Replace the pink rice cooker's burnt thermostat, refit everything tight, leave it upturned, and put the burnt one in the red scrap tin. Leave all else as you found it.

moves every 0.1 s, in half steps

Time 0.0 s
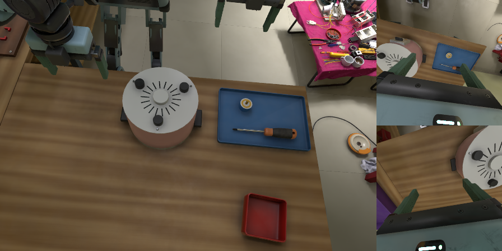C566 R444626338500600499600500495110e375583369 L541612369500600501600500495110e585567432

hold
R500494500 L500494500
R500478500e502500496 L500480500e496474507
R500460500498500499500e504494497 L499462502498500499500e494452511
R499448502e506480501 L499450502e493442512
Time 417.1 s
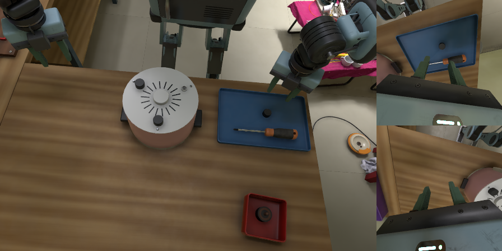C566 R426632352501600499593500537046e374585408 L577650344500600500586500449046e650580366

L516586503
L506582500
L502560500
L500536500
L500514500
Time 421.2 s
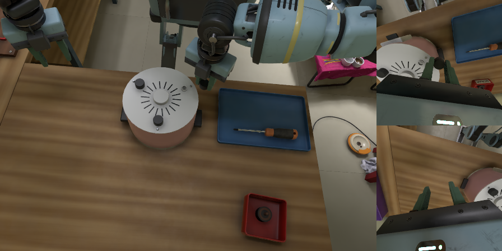C566 R426631352500600499593500538046e374585408 L519642345501600500586499449025e593573332

L430504500e431508492
L458510501e460508496
L482518501
L494512498
R500502500
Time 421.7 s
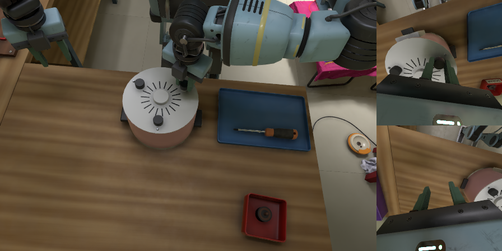C566 R426632352500600500593500538046e374585408 L508645346501600500586500449025e582575331

hold
hold
L502502500
L502504502
L500508502
L500508500
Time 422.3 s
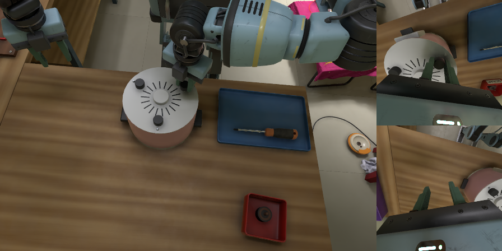C566 R425632352500600500593500538046e374585408 L508646346500600500586500449025e582575331

L500508500
L500508500
L500506500
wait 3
L500506500
L500510500
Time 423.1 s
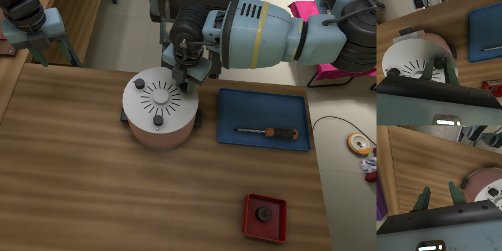C566 R425632352500600500593500538046e374585408 L508647346500600500586500449025e582576331

L500516500
L500522500
L502526500
L502530500
hold
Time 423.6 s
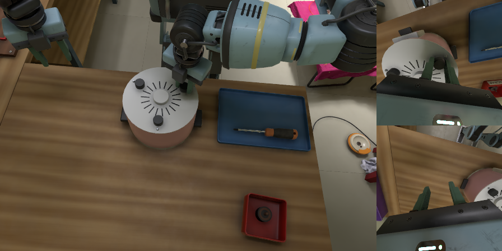C566 R426632352500600500593500538046e374585408 L508648346500600500586500449026e582577331

L502528500
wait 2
L502518500
L502510500
L502504500
L502496500
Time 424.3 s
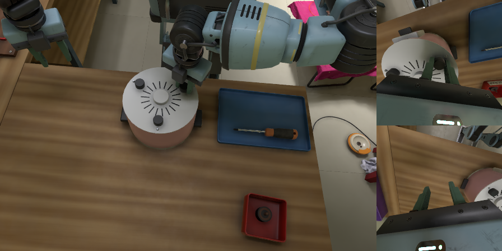C566 R425632352500600500593500538046e374585408 L508648346500600500586500449025e582577331

hold
hold
hold
L500502500
L500504500
hold
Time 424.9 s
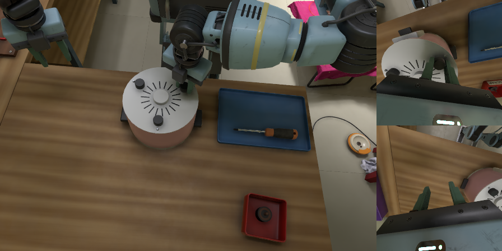C566 R425632352500600499593500538046e374585408 L508648346500600500586500449025e582577331

L500502500500500500512
hold
hold
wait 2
L500498500
L500496500
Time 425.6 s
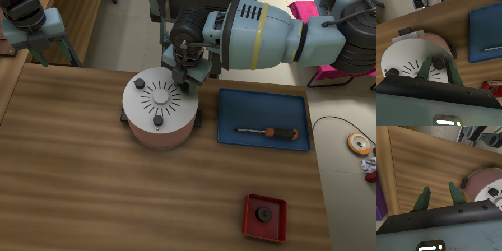C566 R425632352500600500593500538046e374585408 L508648346500600500586500449037e582577331

L500496500
hold
L500500500500500500463
hold
hold
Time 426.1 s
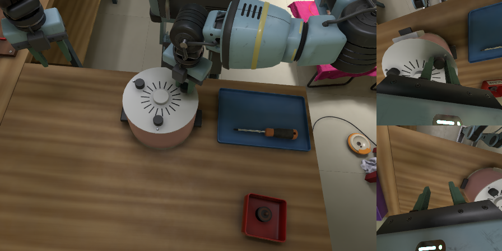C566 R425632352500600500593500538046e374585408 L508647346500600500586500449026e582577331

hold
L500498500
L500490500
L500482500
L500486502
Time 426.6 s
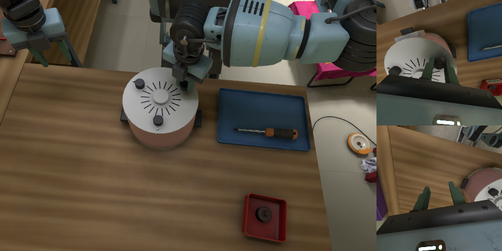C566 R425632352500600500593500538046e374585408 L508645346500600500586500449025e583576331

hold
L500500500
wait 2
L500504500
L500508500
L500510500
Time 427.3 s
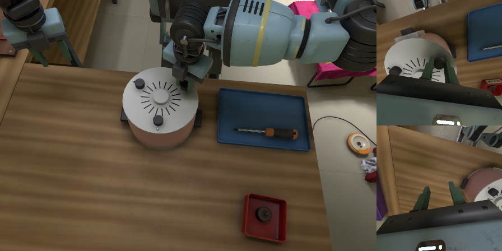C566 R425632352500600500593500538046e374585408 L508645346500600500586500449025e583576331

L500510500
L500508500
L500508500e500498500
hold
L500500500
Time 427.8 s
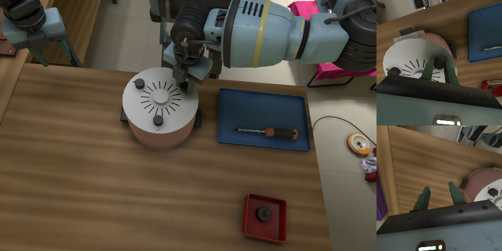C566 R426632352500600499593500538046e374585408 L508646346500600500586500449025e583576331

hold
hold
hold
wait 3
L500498498
hold
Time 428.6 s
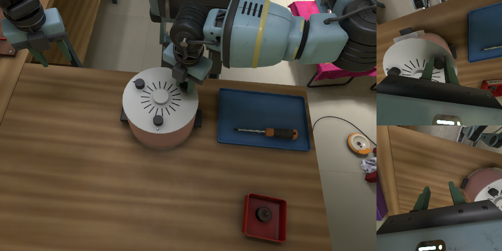C566 R425632352500600500593500538046e374585408 L508646346500600500586500449025e582576331

L498498498
L498500498
hold
hold
L500504500
L500508500
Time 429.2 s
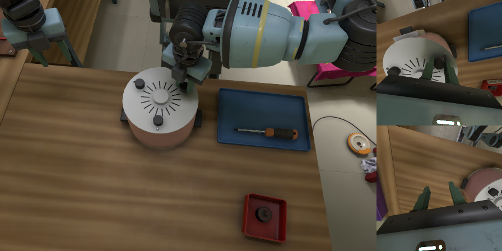C566 R425632352500600500593500538046e374585408 L508646345500600500586500449025e582576331

L500510500
L500500500
hold
hold
hold
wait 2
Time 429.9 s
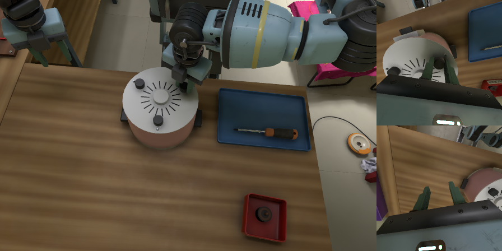C566 R425632352500600500593500538046e374585408 L508646345500600500586500449025e582576331

hold
hold
L500498500
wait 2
L500502500
L500506500
L500510500
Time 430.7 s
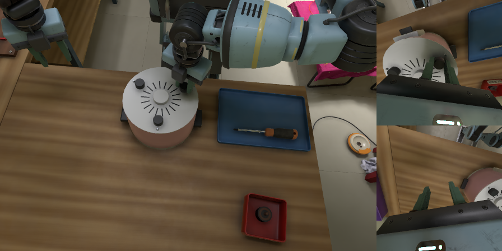C566 R425632352500600500593500538046e374585408 L508646345500600500586500449025e582576331

L500512500
L500500500
hold
hold
hold
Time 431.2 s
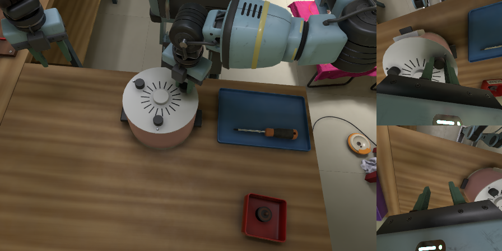C566 R425632352500600500593500538046e374585408 L508646345500600500586500449025e582576331

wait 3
L500498500
hold
hold
L500502502
L500504500
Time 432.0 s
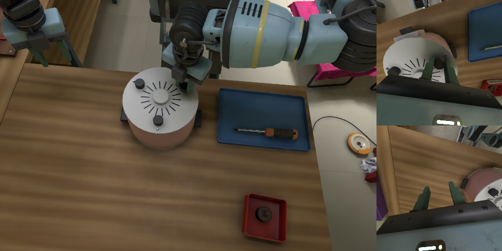C566 R425632352500600500593500538046e374585408 L508646345500600500586500449025e582576331

L500508500
L500510500
L500500500
hold
hold
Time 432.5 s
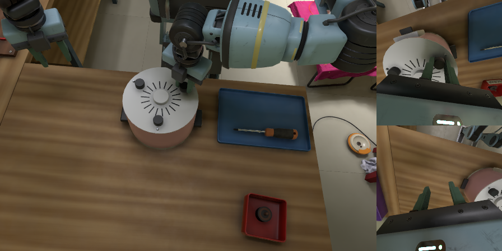C566 R425632352500600500593500538046e374585408 L508646345500600500586500449025e582576331

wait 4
L500498498
hold
hold
hold
L500504500
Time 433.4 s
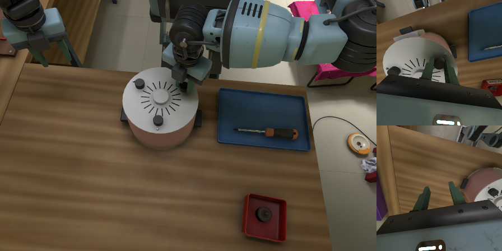C566 R425632352500600500593500538046e374585408 L508646345500600500586500449025e582576331

L500508500
L500510500
L500500500
hold
hold
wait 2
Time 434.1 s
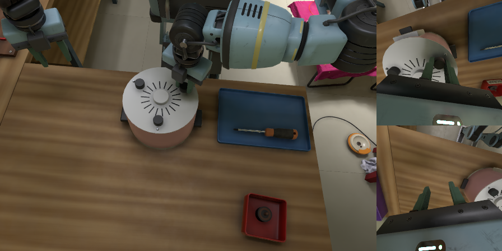C566 R425632352500600500593500538046e374585408 L508646345500600500586500449025e582577331

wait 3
L500498502
hold
hold
L500502500
L500506500
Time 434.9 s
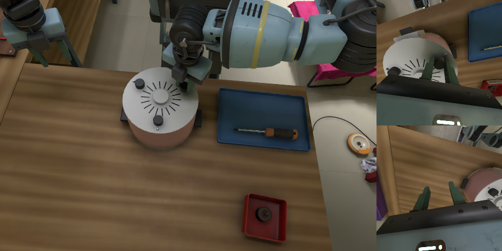C566 R425632352500600500593500538046e374585408 L508646345500600500586500449025e582576331

L500508500
L500512500
L500500500
hold
hold
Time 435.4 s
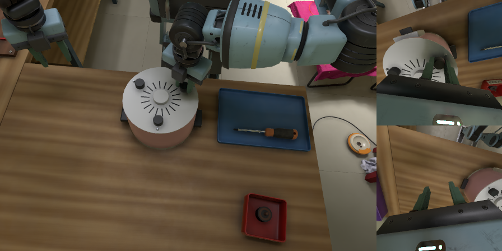C566 R425632352500600500593500538046e374585408 L508647345500600500586500449025e582577331

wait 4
L500498498
hold
hold
hold
L500504500
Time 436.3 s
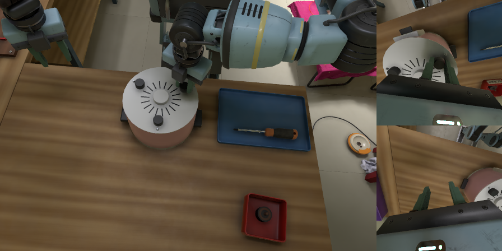C566 R425632352500600500593500538046e374585408 L508646345500600500586500449025e582577331

L500508500
L500508500
L500500500
hold
hold
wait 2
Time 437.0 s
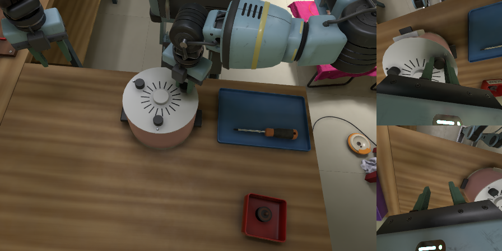C566 R425632352500600500593500538046e374585408 L508647345500600500586500449025e582577331

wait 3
L500498502
hold
L500498502
hold
hold
L500506500
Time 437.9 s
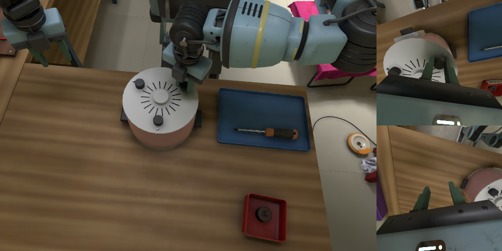C566 R425632352500600500593500538046e374585408 L508646346500600500586500449025e582577331

L500510500
L500508500
hold
L500500500
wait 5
L500506500
L500510500
L500516500
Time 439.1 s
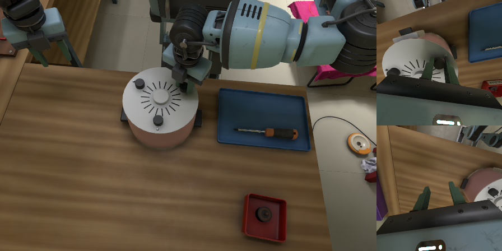C566 R426632352500600499593500538046e374585408 L508647346500600500586500449025e582577331

L500522500
L500526500
L500530500
hold
L502528500
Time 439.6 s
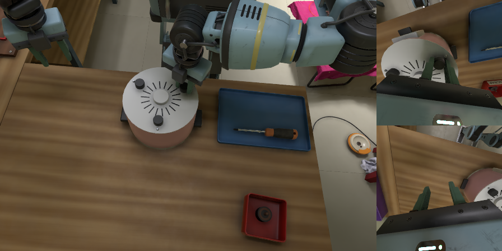C566 R426632352500600500593500538046e374585408 L508648346500600500586500449026e582578331

L500526500
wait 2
L500518500
L500510500
L500504500
L500498500
